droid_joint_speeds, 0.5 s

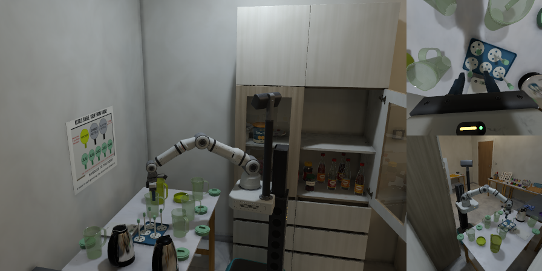R joints -30 55 66 0 61 4, 653 334 237, -2 -2 -100, -44 90 -1, 44. Torso joints 600. Base. Camera -351 2201 1255, 31 -91 -27, -95 -33 -1

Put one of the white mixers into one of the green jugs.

[0.05, 0.24, -0.26, 0.00, -0.01, -0.12, 0.60, 0.000, 0.000, 0.000, 0.000]
